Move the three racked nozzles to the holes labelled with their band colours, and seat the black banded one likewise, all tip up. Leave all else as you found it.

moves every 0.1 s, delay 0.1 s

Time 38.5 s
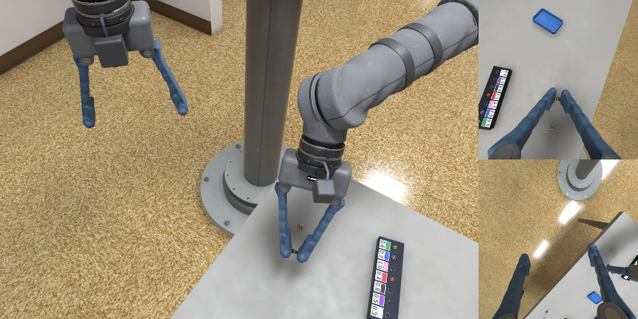C552 R461604355500600500598500518124e400559408 L526644316482587453407501537010e603572396

L561497520500545501500
L561502519500542501500
L558507519500538501500
L549513516500530501500
L539517512501521501500
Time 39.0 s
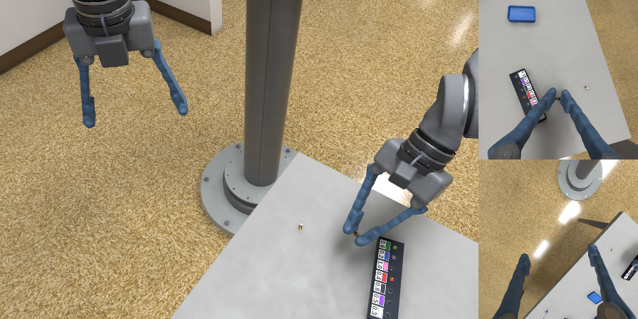C552 R461604355500600500598500518124e400559408 L551643323458587473446501584010e629573406

L525517507501512501500
L514515504
L506510502
L502507501
hold
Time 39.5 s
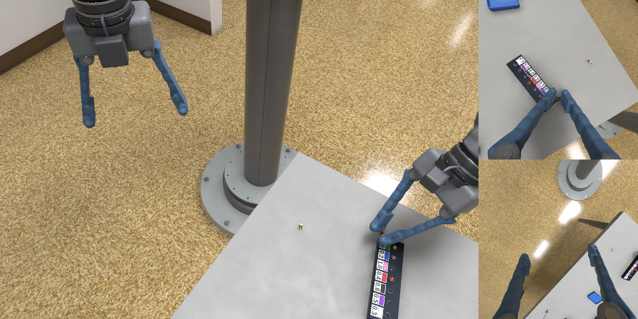C552 R461604355500600500598500518124e400559408 L562649326453586482463499593010e634576409

hold
hold
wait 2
L501501500
L501502500
L501503500
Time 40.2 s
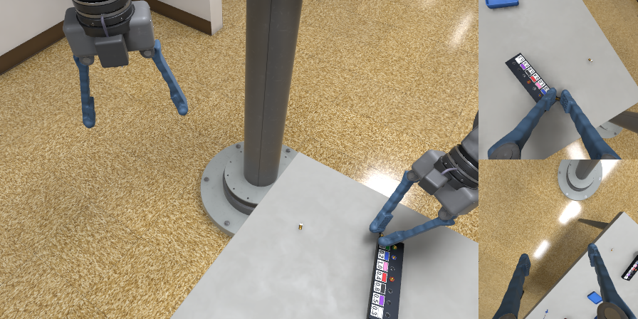C552 R461604355500600500598500518124e400559408 L563651326453586482463499593010e633577409

L500503500
hold
L500501500499500499507
hold
hold
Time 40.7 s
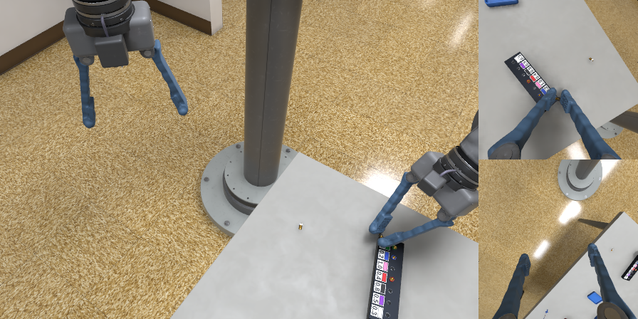C552 R461604355500600500598500518124e400559408 L563652326453587482463500593010e633577409

L500500500500500500500
hold
hold
L500499500
L500495500
L500490500500501500500
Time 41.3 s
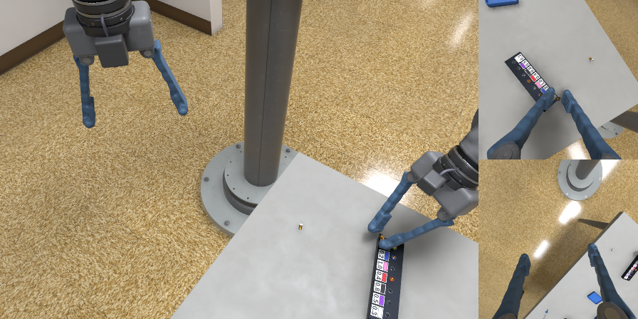C552 R461604355500600500598500518124e400559408 L563651326454587482463500593017e634577409

L500488500501504498500
L499489501502510494500
L498493502504519488500
L498494503504529481500
L499497504503537476500
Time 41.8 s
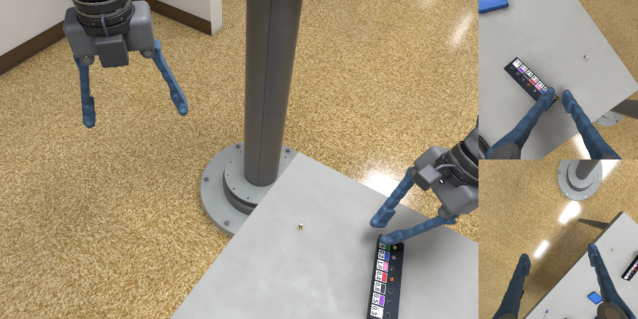C552 R461604355500600500598500518124e400559408 L562648327459591490477501597017e630573406

L500498505501542472500
L501500505498544470500
L501501504494546469500
L502502503490546470500
L503504503486546472500
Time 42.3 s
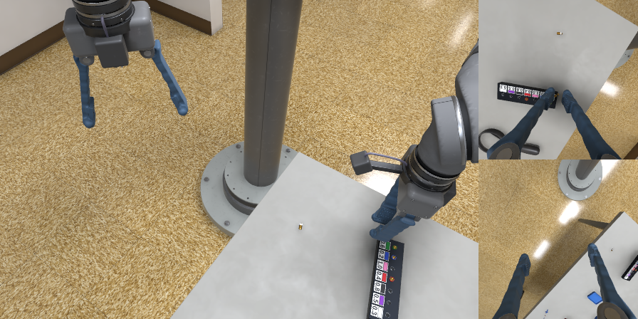C552 R461604355500600500598500518124e400559408 L562647329496600500539502592017e610561397

L503505502483545475500
L503506502481543478500
L502507501482538483500
L501508501484532488500
L500509501488523493500
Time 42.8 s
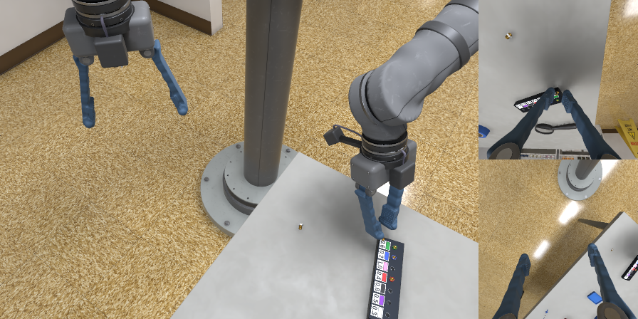C552 R461604355500600500598500518124e400559408 L564650329519593468586500552017e609552397

L499508501493514496500
L500507500
L499505500
L500503500
L500502500499500500500
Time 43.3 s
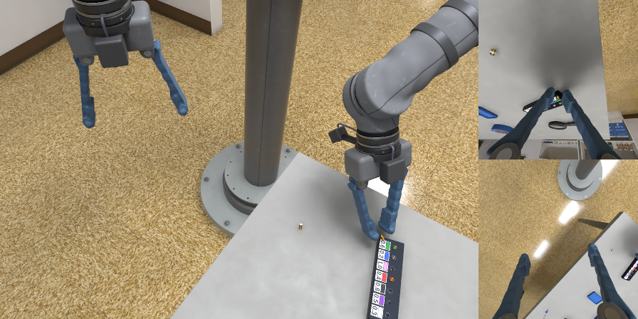C552 R461604355500600500598500518124e400559408 L563653329517588457593500537017e612552397

hold
hold
hold
L500502500
L500503500501499500500
L500504500
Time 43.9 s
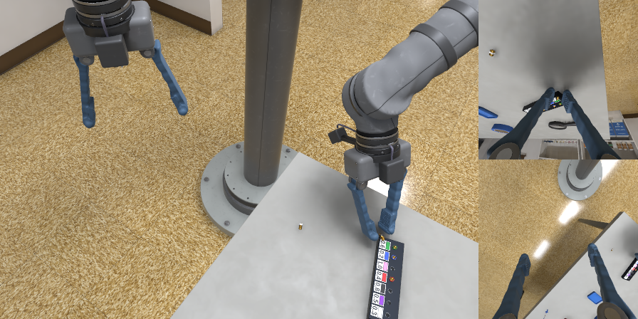C552 R461604355500600500598500518124e400559408 L564653329517588456593500537017e612552397

L500504500
hold
L500502500500500500489
hold
hold
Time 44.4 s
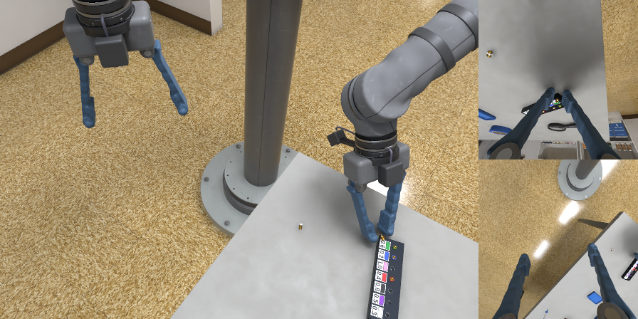C552 R461604355500600500598500518124e400559408 L564654329518588457593500537017e611553397

hold
hold
hold
hold
L500497501
L500495500
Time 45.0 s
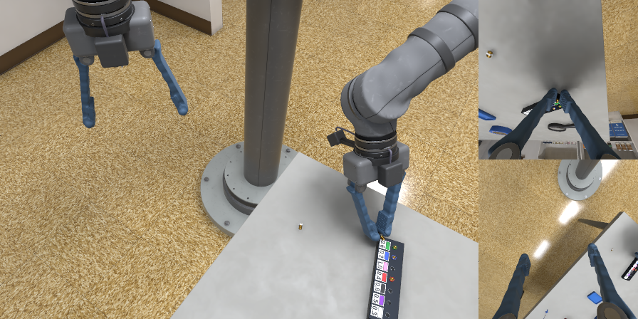C552 R461604355500600500598500518124e400559408 L563655329518588457593500537006e611553397

L500490499500495500500
L500488496500489501500
L499486491502477502500
L498486487504465503500
L496487484509456508500
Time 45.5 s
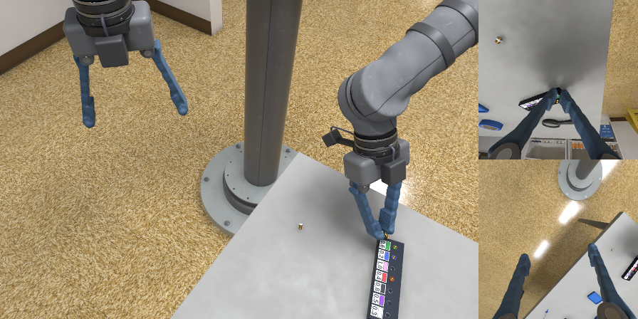C552 R461604355500600500598500518124e400559408 L564650328523589461585500552006e609552397

L495489484512453514500
L495491483513452521500
L495493483512453526500
L496494482509454530500
L497495480505456532500
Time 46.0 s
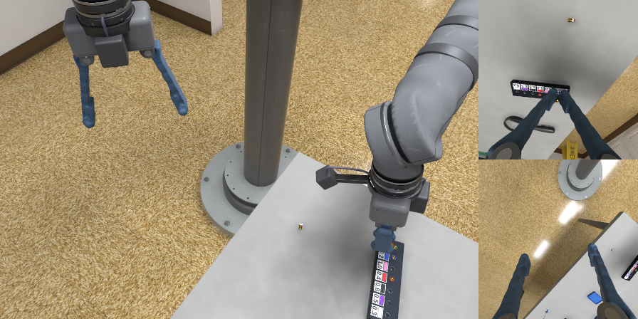C552 R461604355500600500598500518124e400559408 L561646321515599494532501595006e593559394

L499496479501457534500
L500497478497457535500
L501497477492458536500
L502497477487460537500
L502497477481462537500e585545540
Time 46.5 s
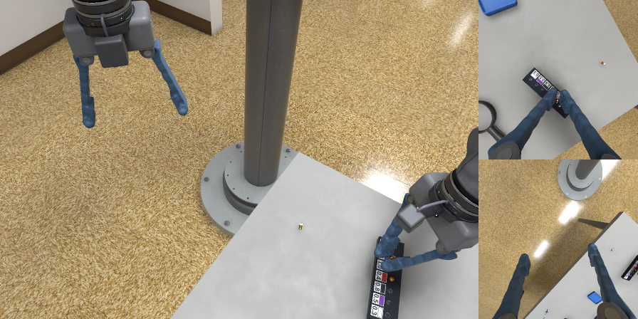C552 R461604355500600500598500518124e400559408 L560645312469594490469500595006e604568396

L502497478477466536500e574555547
L502498480476474533500
L502500482476482529500
L502504486482490521500
L502508491488495512500
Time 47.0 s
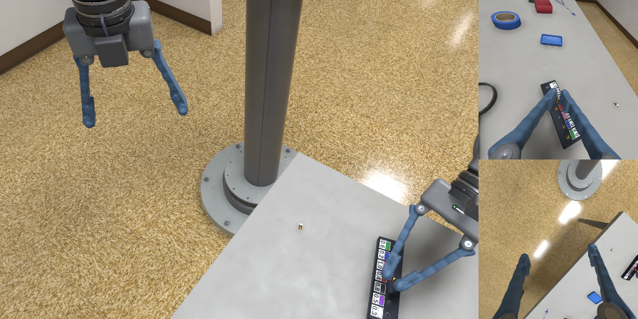C552 R461604355500600500598500518124e400559408 L560646303442563449434499575006e630588411

L501507495
L499506498
L499503499498500501500
hold
L500500500
